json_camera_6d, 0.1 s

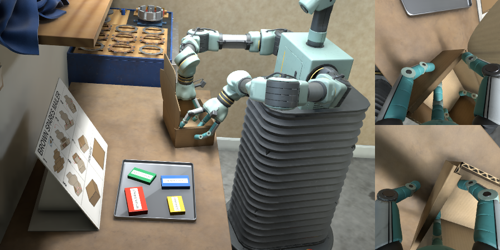R -20 -43 1838, -8 82 57, 12 57 -81, 82, tips 0 -47 147, 45 27 147, -42 23 146. L 27 27 1653, -65 71 27, -72 -47 -51, 42, tips 0 62 147, 13 -8 147, -10 -4 147. Base. Camera 1787, 8 -85 -52
{"right": {"position": [-0.020, -0.043, 1.838], "rotation": [0.990, -0.003, 0.144, 0.119, 0.571, -0.812], "gripper": 0.082, "thumb": [0.000, -0.047, 0.147], "index": [0.045, 0.027, 0.147], "middle": [-0.042, 0.023, 0.146]}, "left": {"position": [0.027, 0.027, 1.653], "rotation": [0.237, 0.520, -0.821, -0.725, -0.468, -0.506], "gripper": 0.042, "thumb": [0.000, 0.062, 0.147], "index": [0.013, -0.008, 0.147], "middle": [-0.010, -0.004, 0.147]}, "base": [0.000, 0.000, 0.000]}

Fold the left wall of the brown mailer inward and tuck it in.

{"right": {"position": [-0.021, -0.035, 1.845], "rotation": [0.988, -0.001, 0.154, 0.124, 0.594, -0.795], "gripper": 0.068, "thumb": [0.000, -0.047, 0.147], "index": [0.037, 0.019, 0.148], "middle": [-0.043, 0.027, 0.147]}, "left": {"position": [0.027, 0.030, 1.653], "rotation": [0.239, 0.519, -0.821, -0.725, -0.466, -0.506], "gripper": 0.027, "thumb": [0.000, 0.062, 0.147], "index": [0.013, -0.007, 0.147], "middle": [-0.002, -0.001, 0.143]}, "base": [0.000, 0.000, 0.000]}
